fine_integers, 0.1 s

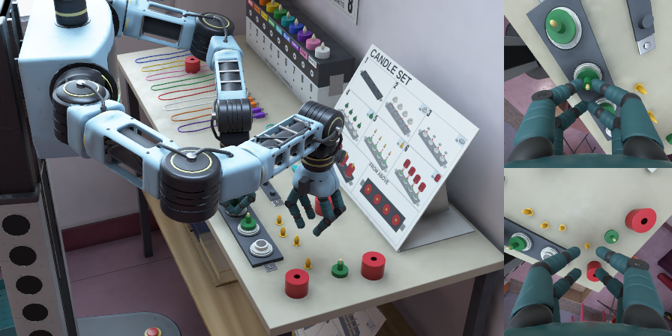R 486 -268 110, 0 0 -100, 71 -70 0, 20, tips 18 -18 131, 19 19 131, -19 18 131, -19 -18 131. L 351 -101 42, 0 1 -100, 97 -23 0, 6, tips 19 11 130, 19 -12 130, -19 -6 129, -19 5 129. Base. Camera 207 -1400 1015, 11 82 -56, 99 -14 0
48599,-26819,11045,28989,12067,28,2049,1842,-1803,13121,1857,1866,13087,-1857,1830,13107,-1857,-1804,13089,35103,-10101,4239,-24589,-19496,-94,624,1862,1052,12983,1857,-1192,12988,-1857,-625,12856,-1857,519,12878,0,0,0

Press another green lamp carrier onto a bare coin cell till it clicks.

48668,-26842,11022,28983,12066,12,2048,1843,-1822,13127,1857,1875,13082,-1857,1795,13124,-1857,-1794,13064,35130,-10094,4274,-24616,-19528,32,0,1861,852,12983,1857,-792,12888,-1857,-325,12756,-1857,219,12778,0,-1,-1
